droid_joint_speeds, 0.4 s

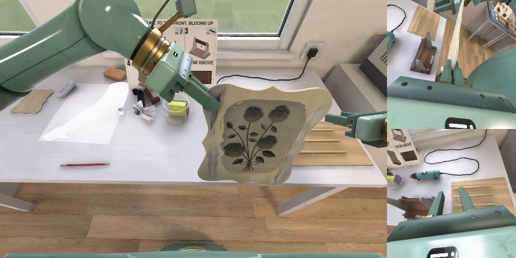R joints 114 102 -121 136 55 -46 -122, 442 -386 228, 76 12 -64, 14 -99 -1, 36. L joints 84 32 -66 114 -92 73 -29, 380 -39 346, -21 -76 -61, -96 6 26, 4. Torso joints 317. Base. Head 0 54. Camera 147 -2 583, 59 0 -81, 0 -100 0

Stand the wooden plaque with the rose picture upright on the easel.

[0.00, 0.00, 0.00, 0.00, 0.00, 0.00, 0.00, 0.67, 0.00, 0.00, 0.00, 0.00, 0.00, 0.00, 0.00, 1.00, 0.000, 0.012, -0.065, 0.000, 0.00, 0.00]
